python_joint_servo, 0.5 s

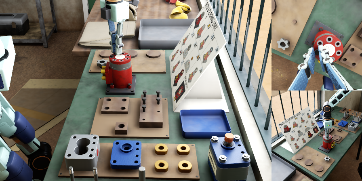R joints -8 27 3 110 -2 44 -17, 478 82 969, -1 0 -100, 48 -88 0, 12. Torso joints 400. Base. Camera 314 -1095 1527, 16 83 -53, 98 -21 -2
arm.servo_j([-0.141, 0.469, 0.047, 1.920, -0.030, 0.760, -0.293])
arm.gripper.move(0.012)
torso.move(0.400)
base.move(0.000, 0.000, 0.000)

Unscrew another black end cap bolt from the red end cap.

arm.servo_j([0.083, 0.475, 0.333, 1.944, -0.220, 0.763, -1.321])
arm.gripper.move(0.007)
